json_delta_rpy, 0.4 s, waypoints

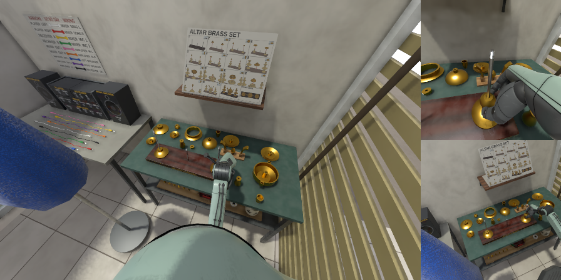R 591 -175 107, 43 25 -87, 50 -87 0, 22, tips 20 28 148, 20 84 150, 8 54 76, -13 51 67. Base. Head -12 46. Camera 109 -18 832, 67 -15 -72, -21 -98 0

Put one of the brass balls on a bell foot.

{"arm": {"position": {"x": -0.6, "y": 2.1, "z": -4.9}, "rotation": {"roll": 0.1, "pitch": 0.1, "yaw": 0.0}, "grip": 0.06, "thumb": {"thumb_x": 1.1, "thumb_y": 4.0, "thumb_z": -0.5}, "index": {"index_x": 0.5, "index_y": -5.5, "index_z": -1.0}, "middle": {"middle_x": 0.0, "middle_y": -0.8, "middle_z": 0.6}, "ring": {"ring_x": 0.0, "ring_y": -0.8, "ring_z": 0.5}}}
